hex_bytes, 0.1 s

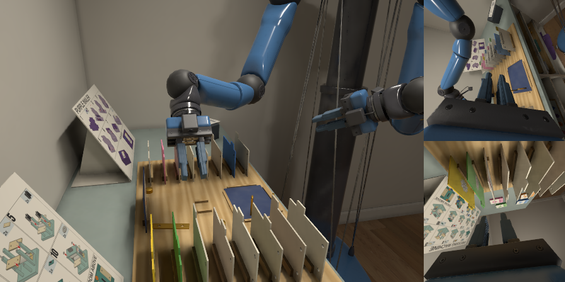R -34 275 535, 16 67 -72, 98 0 21, 28. L 284 223 721, -71 45 54, 41 89 -20, 16. Base. Camera 489, 0 36 93, 100 -1 0

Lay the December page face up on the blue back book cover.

84E80584A800800800B2F7F585F831800800800D59800800800
